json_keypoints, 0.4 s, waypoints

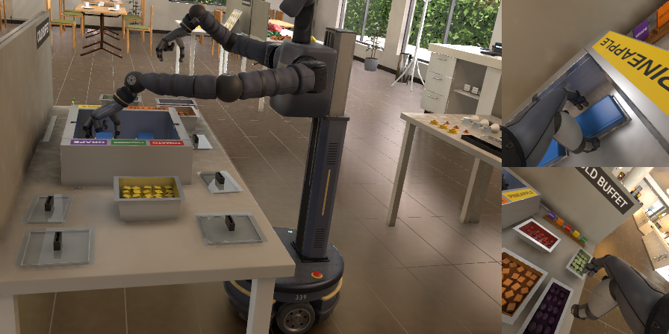R 521 -299 234, 0 0 -100, 100 0 0, 66, tips 15 6 124, 24 87 125, 6 87 125, -10 40 66, -22 39 60. L 778 201 34, -1 1 -100, -100 -4 1, 66, tips 15 -6 124, 24 -87 125, 7 -87 125, -10 -42 59, -22 -40 54. Base. Camera 701 1918 576, -24 -91 -34, -97 22 9
{"right": {"points": [520.7, -298.7, 354.1, 477.9, -299.1, 234.0, 563.9, -299.1, 234.1], "thumb": [15.2, 6.4, 124.4], "index": [23.6, 87.3, 125.4], "middle": [6.0, 87.5, 125.4], "ring": [-10.0, 39.9, 65.8], "little": [-21.7, 39.0, 59.7]}, "left": {"points": [778.5, 199.4, 153.6, 734.9, 199.1, 33.8, 820.5, 202.3, 33.3], "thumb": [15.4, -6.1, 124.3], "index": [23.9, -86.7, 125.4], "middle": [6.6, -86.7, 125.1], "ring": [-10.4, -42.0, 58.6], "little": [-21.7, -40.0, 53.9]}, "base": [0.0, 0.0, 0.000]}

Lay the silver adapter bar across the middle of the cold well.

{"right": {"points": [520.5, -298.6, 354.1, 477.8, -299.0, 234.1, 563.6, -298.9, 234.2], "thumb": [15.1, 6.0, 124.3], "index": [23.6, 86.9, 125.4], "middle": [6.0, 87.1, 125.4], "ring": [-10.0, 39.9, 65.7], "little": [-21.5, 39.1, 59.7]}, "left": {"points": [752.2, 210.5, 227.5, 708.3, 211.3, 107.8, 794.6, 212.3, 107.2], "thumb": [15.5, -6.0, 124.2], "index": [23.8, -87.5, 125.4], "middle": [6.6, -87.6, 125.1], "ring": [-10.5, -40.3, 64.2], "little": [-21.9, -39.5, 58.1]}}
